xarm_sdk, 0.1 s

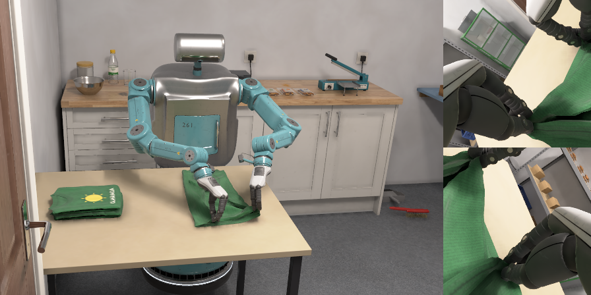R 730 -29 27, 24 -8 -97, 82 55 15, 0, tips 15 39 125, 21 51 126, 4 47 125. L 718 116 55, 17 4 -98, -91 39 -14, 0, tips 14 -38 125, 22 -50 126, 4 -47 126. Base. Camera 2232 -377 856, -91 22 -35, 21 98 5
right.set_servo_cartesian([729.8, -29.4, 27.0, 170.9, 11.3, 122.1])
right.set_gripper_position(0)
right.move_thumb(14.7, 38.9, 125.0)
right.move_index(20.7, 51.0, 125.8)
right.move_middle(4.0, 47.2, 125.4)
left.set_servo_cartesian([718.0, 115.7, 54.7, -171.6, 5.9, -112.6])
left.set_gripper_position(0)
left.move_thumb(14.5, -38.3, 125.5)
left.move_index(22.4, -50.0, 125.6)
left.move_middle(4.5, -47.2, 125.7)
base.move(0.0, 0.0, 0.0)

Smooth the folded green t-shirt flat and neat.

right.set_servo_cartesian([734.2, -26.3, 27.1, 169.4, 11.2, 121.8])
right.set_gripper_position(103)
right.move_thumb(14.7, 28.9, 124.0)
right.move_index(20.7, 64.9, 125.8)
right.move_middle(4.0, 62.2, 125.4)
left.move_thumb(16.1, -56.5, 119.0)
left.move_index(20.4, -39.1, 120.9)
left.move_middle(4.8, -42.5, 123.2)
base.move(-0.1, 0.0, 0.0)
